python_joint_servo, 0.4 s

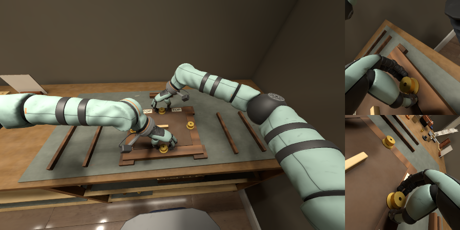R joints 88 35 -65 69 126 -73 -23, 583 -1 52, 0 0 -100, 4 100 0, 37, tips 11 14 104, 20 64 105, 5 64 105. L joints 95 53 -83 121 104 -49 7, 386 -2 50, 0 0 -100, 4 100 0, 38, tips 13 -14 104, 20 -64 105, 5 -65 106. Torso joints 186. Base. Camera 184 -8 461, 66 -8 -75, -9 -100 2
right.servo_j([1.529, 0.619, -1.139, 1.209, 2.198, -1.283, -0.395])
right.gripper.move(0.037)
right.move_thumb(0.011, 0.014, 0.104)
right.move_index(0.020, 0.064, 0.105)
right.move_middle(0.005, 0.064, 0.105)
left.servo_j([1.654, 0.925, -1.451, 2.115, 1.816, -0.848, 0.124])
left.gripper.move(0.038)
left.move_thumb(0.013, -0.014, 0.104)
left.move_index(0.020, -0.064, 0.105)
left.move_middle(0.005, -0.065, 0.106)
torso.move(0.186)
base.move(0.000, 0.000, 0.000)

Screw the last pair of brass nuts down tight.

right.servo_j([1.531, 0.590, -1.121, 1.153, 2.248, -1.348, -0.472])
right.gripper.move(0.034)
right.move_thumb(0.013, 0.017, 0.104)
right.move_index(0.020, 0.060, 0.105)
right.move_middle(0.005, 0.061, 0.105)
left.servo_j([1.666, 0.935, -1.466, 2.142, 1.730, -0.831, 0.254])
left.gripper.move(0.032)
left.move_thumb(0.013, -0.018, 0.104)
left.move_index(0.020, -0.060, 0.105)
left.move_middle(0.005, -0.060, 0.105)
